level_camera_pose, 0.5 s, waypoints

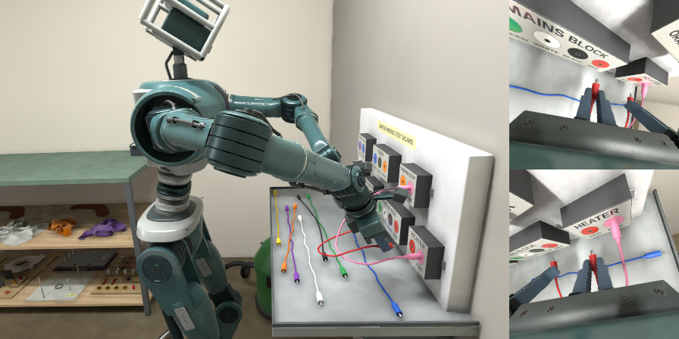R 285 403 702, 51 83 22, -4 27 -96, 11. L 292 406 804, 51 78 -36, -3 -40 -92, 11. Base. Camera 507, -1 29 96, 100 4 0
R571601425551583522496527404011 L573602451551578464497460408011 B500500500

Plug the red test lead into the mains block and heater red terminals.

R573601425551583522496527404000 L574601451551578464497460408000
